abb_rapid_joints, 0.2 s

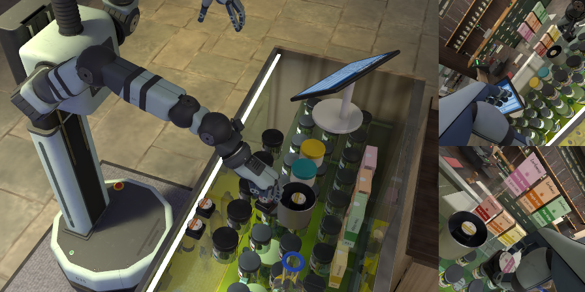R joints 132 3 -8 58 -3 -28 5, 722 -272 139, 15 -2 -99, 98 -13 16, 21, tips 12 17 104, 12 62 105, 5 38 53, -8 35 47. L joints 167 -5 43 66 60 -56 -21, 486 33 348, 0 0 -100, -100 0 0, 81, tips 13 10 103, 18 -89 104, 3 -89 105, -11 -90 102. Torso joints 706. Camera 874 -913 975, -26 64 -72, 93 38 0
T_ROB_R: MoveAbsJ [132.4,2.5,-8.3,58.4,-3.3,-27.9,4.9], vmax, fine, tool0;
T_ROB_R: g_MoveTo 20.6;
T_ROB_R: Set_thumb [12.2,16.5,104.4];
T_ROB_R: Set_index [12.3,61.7,105.3];
T_ROB_R: Set_middle [5.2,37.8,53.2];
T_ROB_R: Set_ring [-8.3,35.5,47.4];
T_ROB_L: MoveAbsJ [166.7,-5.3,43.4,65.6,59.8,-55.7,-20.8], vmax, fine, tool0;
T_ROB_L: g_MoveTo 80.6;
T_ROB_L: Set_thumb [12.6,10.3,103.3];
T_ROB_L: Set_index [17.8,-89.0,104.3];
T_ROB_L: Set_middle [3.4,-89.5,105.3];
T_ROB_L: Set_ring [-10.6,-90.1,102.1];
Set_torso [706.2];

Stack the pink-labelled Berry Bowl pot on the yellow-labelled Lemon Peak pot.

T_ROB_R: MoveAbsJ [125.2,-0.1,-6.1,46.1,-2.5,-31.7,6.2], vmax, fine, tool0;
T_ROB_R: g_MoveTo 5.4;
T_ROB_R: Set_thumb [13.0,28.3,102.4];
T_ROB_R: Set_index [13.7,51.0,103.3];
T_ROB_R: Set_middle [5.3,37.8,53.1];
T_ROB_R: Set_ring [-8.3,35.8,47.0];
